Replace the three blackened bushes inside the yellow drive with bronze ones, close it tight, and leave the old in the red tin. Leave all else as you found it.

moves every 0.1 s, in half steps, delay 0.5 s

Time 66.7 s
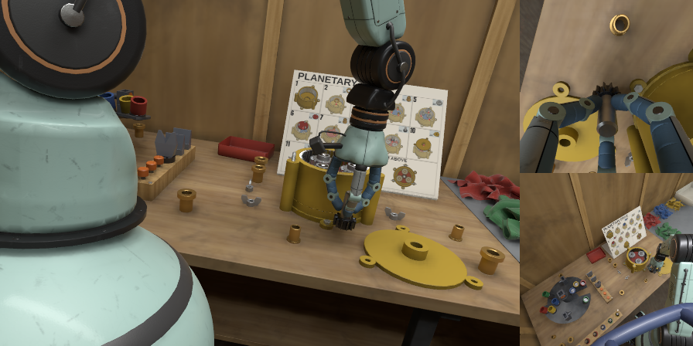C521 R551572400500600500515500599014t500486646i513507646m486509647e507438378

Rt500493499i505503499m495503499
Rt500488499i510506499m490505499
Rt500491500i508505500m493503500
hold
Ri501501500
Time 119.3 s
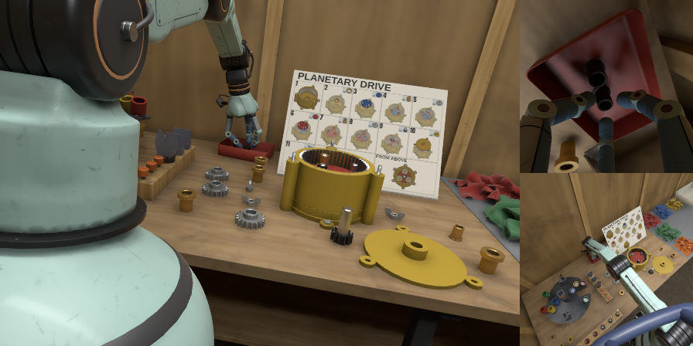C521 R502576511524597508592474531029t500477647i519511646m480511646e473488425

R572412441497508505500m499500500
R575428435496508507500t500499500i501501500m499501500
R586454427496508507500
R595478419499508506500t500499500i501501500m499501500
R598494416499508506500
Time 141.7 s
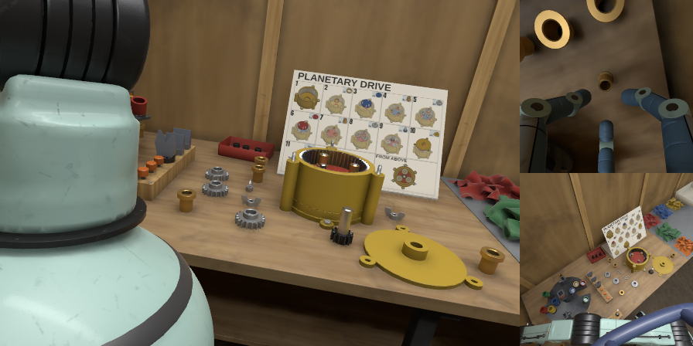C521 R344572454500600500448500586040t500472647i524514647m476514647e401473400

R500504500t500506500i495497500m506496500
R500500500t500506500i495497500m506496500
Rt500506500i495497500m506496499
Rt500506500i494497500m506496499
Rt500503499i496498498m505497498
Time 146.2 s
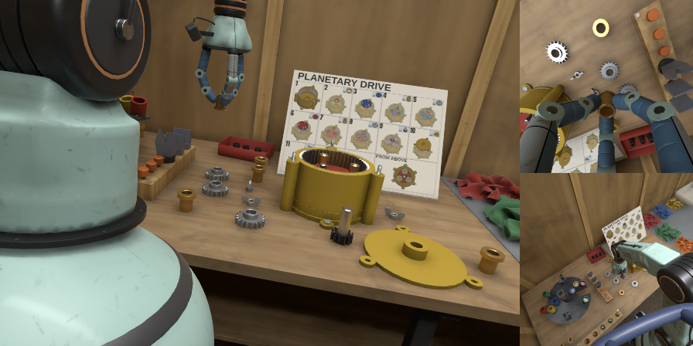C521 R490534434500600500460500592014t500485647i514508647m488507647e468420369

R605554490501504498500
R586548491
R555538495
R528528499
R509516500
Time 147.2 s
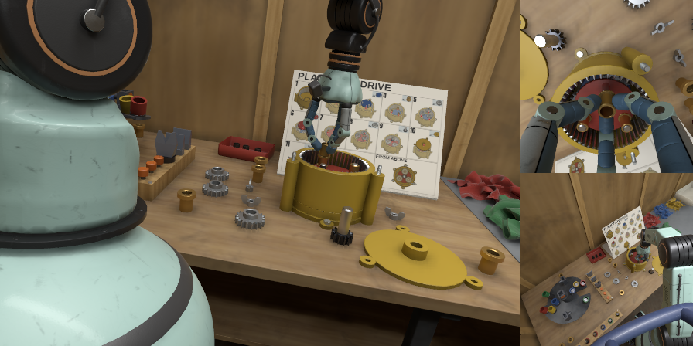C521 R543551429499600500464500593014t500485647i514508647m488507647e495434383

R502508501
R502510501
R500510500
R500510500
R500512500
R500512500
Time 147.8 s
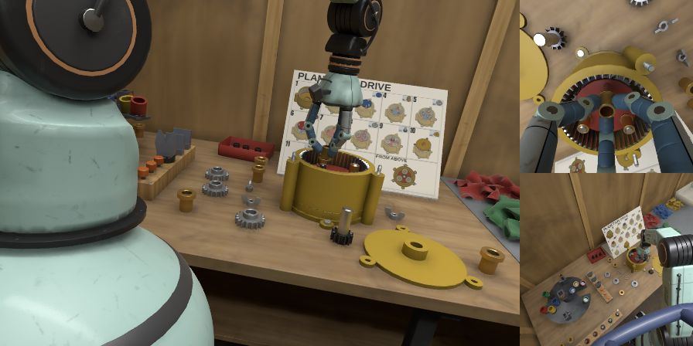C521 R543552429500600500464500593014t500485647i514508647m488507647e495435383

R500510500
R501510498
R501510498i491493495m510495495
R500510500
R500512500
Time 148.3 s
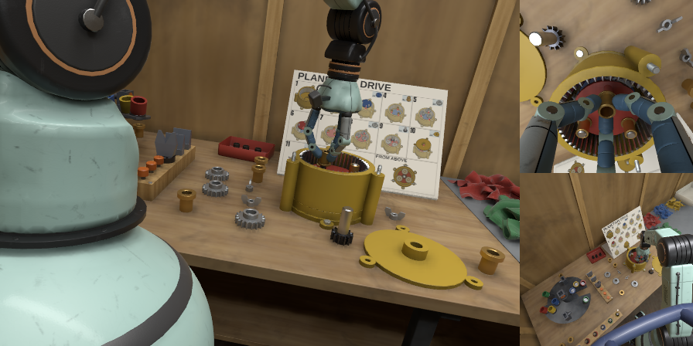C521 R543555429500600500464500593014t500485646i514508647m487507647e496436384

R500512500
R500510500
R501510498
R501508498
R500504500
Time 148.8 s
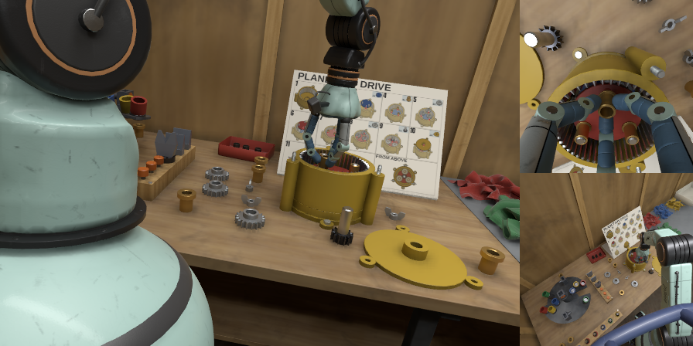C521 R543558429500600500464500593014t500485646i514508646m487507647e497437385

R500502500
hold
hold
Rt500506497i493495496m507496496
Rt500502499i497498499m502499499
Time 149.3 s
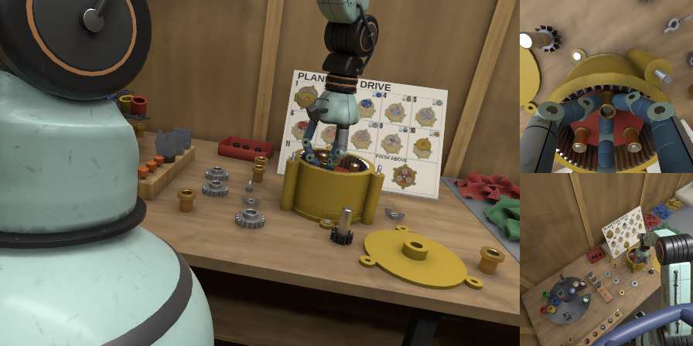C521 R543561429500600500464500593014t500485646i514508647m488507647e498438386

Rt500499500i501501500m499501500
Rt500497500i503502500m497501500
Rt500495500i504502500m496502500
Rt500493500i506503500m493504500
Rt500495500i505503500m495503500
Ri505503500
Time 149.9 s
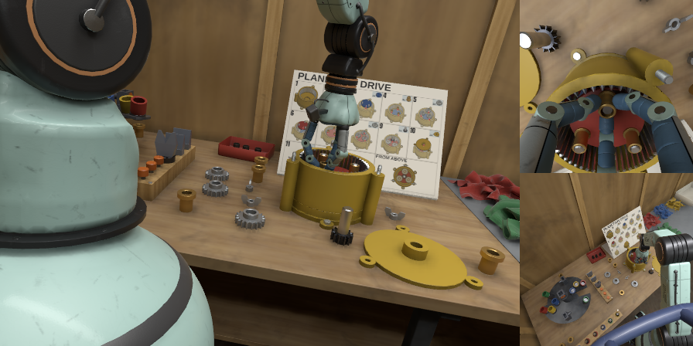C521 R543561429500600500464500593016t500485646i515508647m487508647e498439386

Ri505503500
Ri505503501
Ri506503501
Ri506502502
Ri506502502
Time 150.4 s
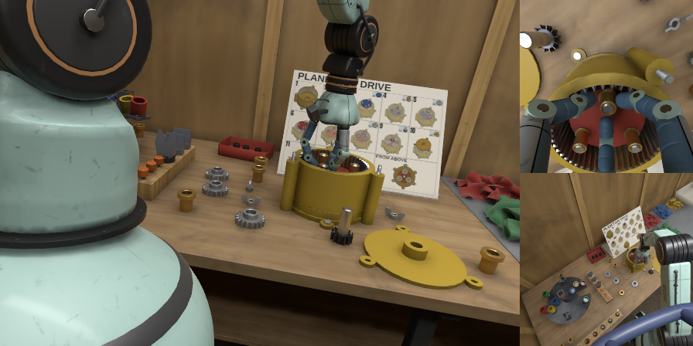C521 R543561429500600500464500593029t500477646i518511646m480511647e498439386

hold
R498494499i506502502
R498484499
R500470500i505502502
R499460502i500500501
R500464500i496498499
R500476500i495498499
R500488500
hold
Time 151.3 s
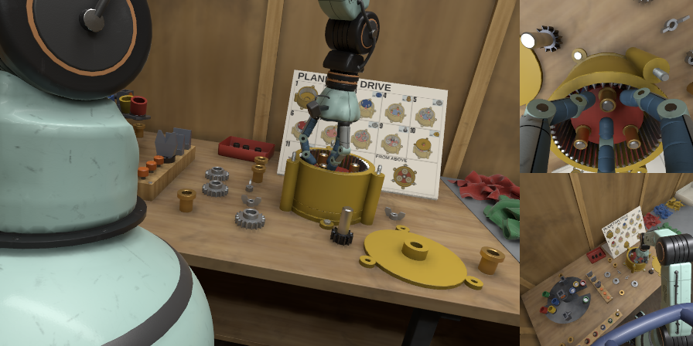C521 R543558429500600500464500593033t500477646i524513647m480512647e498438385

hold
hold
Rt500497501i502501501m498501501
Rt500483505i514508504m485508504
Rt500462505i533519504m467519504
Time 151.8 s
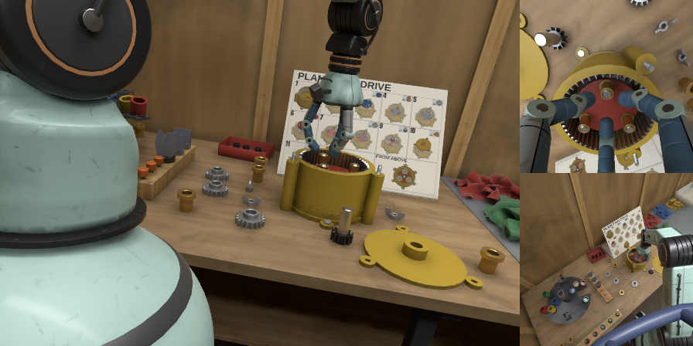C521 R543551429500600500464500593031t500477646i521512647m480512647e495434383

Rt500452501i543525500m459524500
Rt500460496i538522496m462522496
Rt500477495
Rt500488496
hold
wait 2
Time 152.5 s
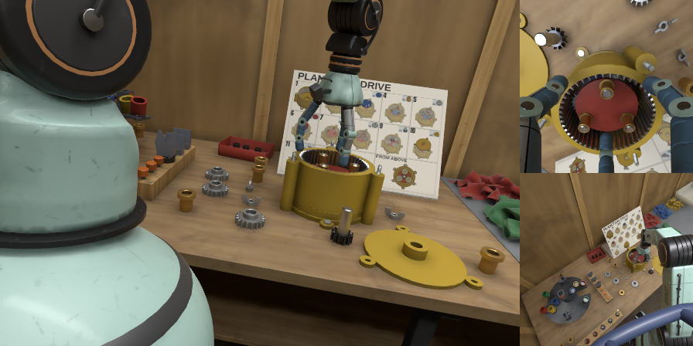C521 R543552429500600500464500593112t500434651i555532651m446531651e495434383

R498494499t500503500i498499499m502499499
R496488498t500506500i496498499m504498499
R488488493t500504501i496498501m504498501
R481494490t500504500i497498500m503499500
R477498488t500504500i497498500m503498500
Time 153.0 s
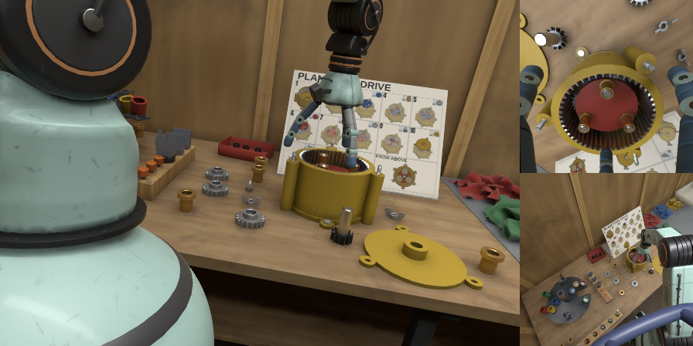C521 R543552429500600500464500593142t500417646i571541647m429541647e495434383

R477498488
R475498487t500503500i497498500m503498500
R475500487t500503500i496498500m503498500
R477500488t500503500i496498500
R477500488t500503500i496498500m503498500
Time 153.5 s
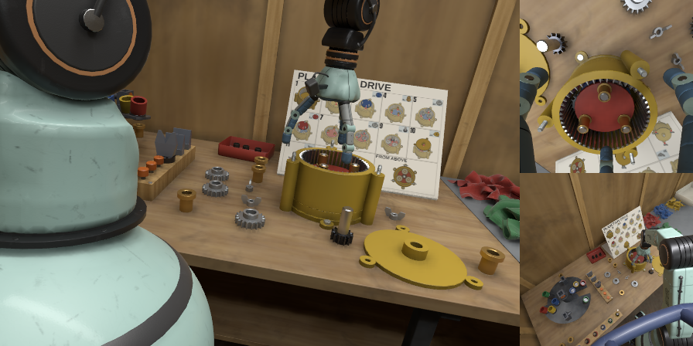C521 R540549427500600500464500593137t500423647i566538647m434539647e493432381

R475498487t500503500i496498500m503498500
R475498487t500508500i497498500
R476498485t500503500i496498500m503498500
R475498487t500507500i496498500m508496500
R475498487t500501500i496498500m503498500
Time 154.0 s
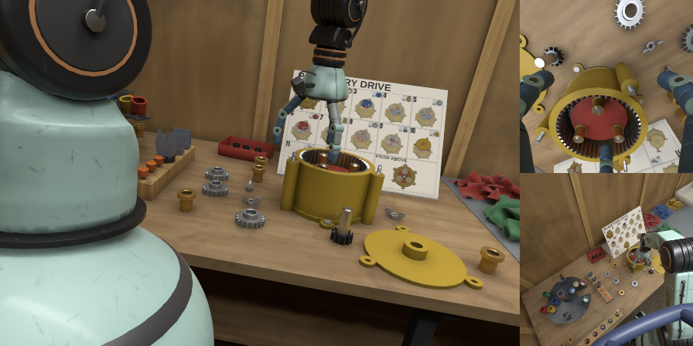C521 R534549424500600500464500593125t500428647i560535647m439535647e489429379

R475500487t500507500i496497500m507496500
R477498488t500506500i496497500m503498500
R477500488t500507500i496497500m507496500
R475500487t500506500i496498500m503498500
R475498487t500505500i496498500m503498500
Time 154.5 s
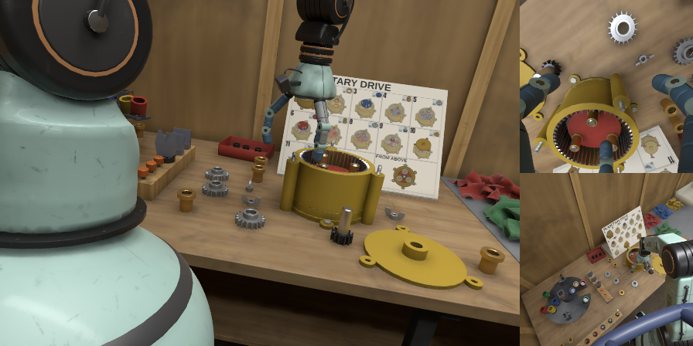C521 R527549420500600500464500593111t500436647i555532647m445532647e485426376

R476500485t500505500i496498500m503498500
R479502489t500505500i496498500
R481506490t500500499i496497500m503498500
R482512491t500505500i496497500m504498500
R485518490i496497500
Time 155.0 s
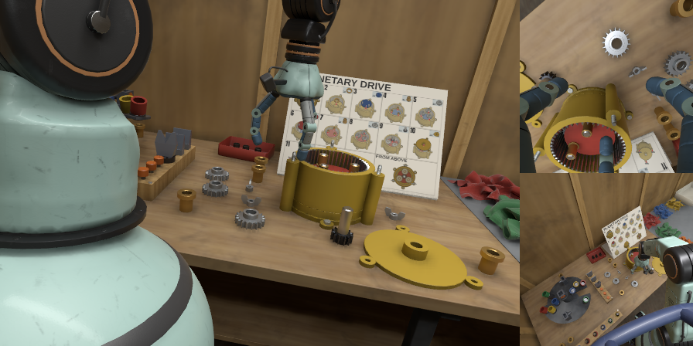C521 R520549417500600500464500593096t500445647i549529647m451528647e481424373

R488522493i496498500m508495498
R489524494t500505499i496498500m504498499
R489524494t500505498i496498500m504498500
R489524494t500505497i496498498m506497495
R489524494t500506494i496498496m506496494
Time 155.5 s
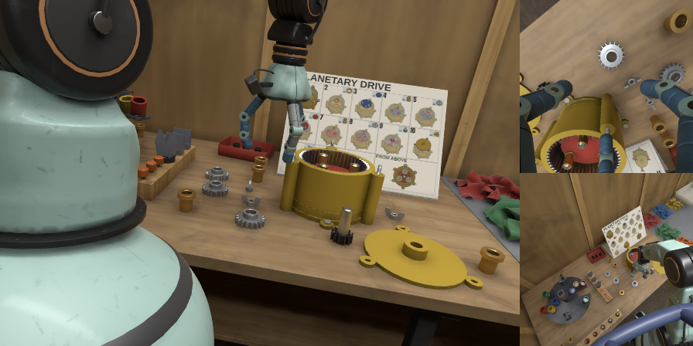C521 R515551414500600500464500593085t500451647i544525647m455526647e479422371

R489524494i495497494m505497494
R490524493t500504494i495497494m504498494
R490526493t500504495i496497494m504498494
R489524494i496498494m504498494
R489524494498500499500t500502498i496498495m504498496
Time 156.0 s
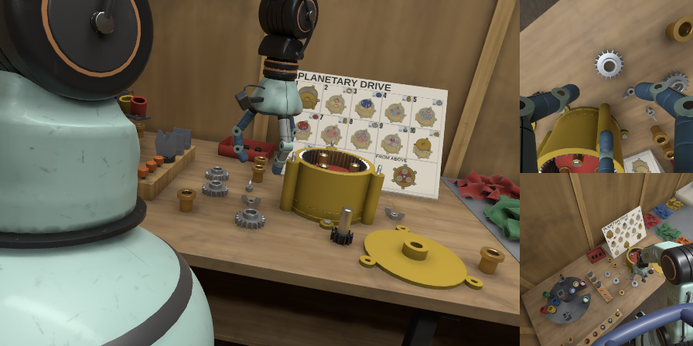C521 R512557412500600500463500593068t500459644i538522646m464521644e480424374

R491524495t500506496i496498495m504498497
R491526495t500506497i496498497m504498499
R491526495t500501497i496498498
R495526497t500500499
R496524498t500501500m501499500
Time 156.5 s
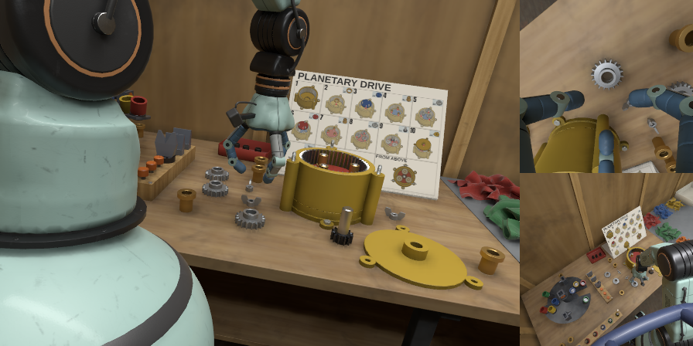C521 R509564410500600500464500593052t500466636i530517636m471517634e482426377

R498516499i499499500
Rt500499500i498499499m503498499
Rt500501500i499500500m500499500
Rm499500500
R500502500t500502500m499501500
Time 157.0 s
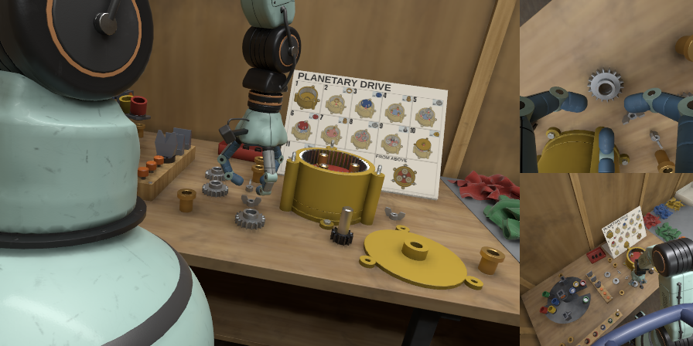C521 R507571409500600499464500593043t500469632i525515632m475515633e484429382

R501512498500498500500
R501526498500494500500
R501544498500490500500
R501556498500488500500t500506500i495497500m505497500
R501548498t500512500i490494500m510494500
R500532500t500512500i490494500m510494500
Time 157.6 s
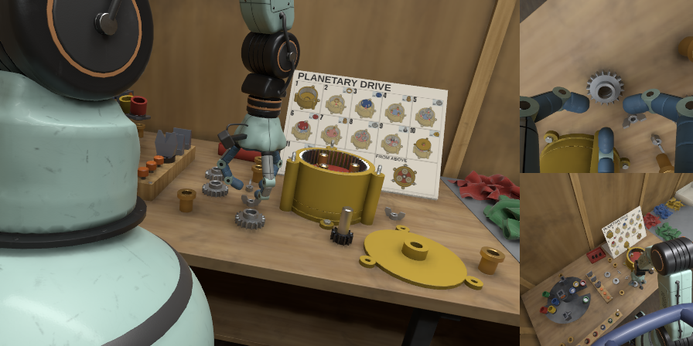C521 R507573409500600500463500593040t500472633i524514632m476514633e485431383

R500514500t500502498i496497497m505497497
R500506500t500502497i495497496m505497496
R500504500500498500500t500503496i493496495m506496495
hold
Rt500504498i493496496
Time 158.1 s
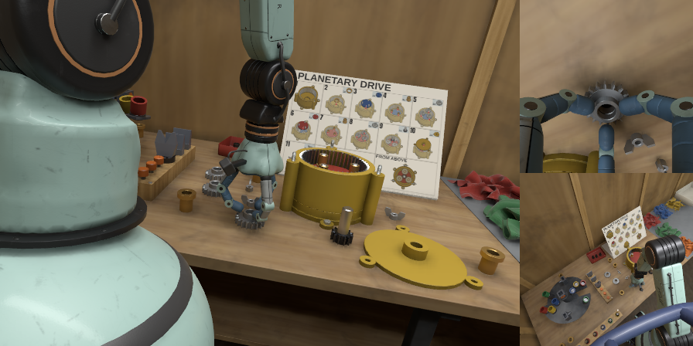C521 R507584409500600499457500590026t500480633i518511633m482511633e490438391

Rt500505498i492496496m507496496
R500506500t500505497i491495495
R500510500t500506497m508495495
Ri491495495m509495495
Rt500507497i490494495m510495495
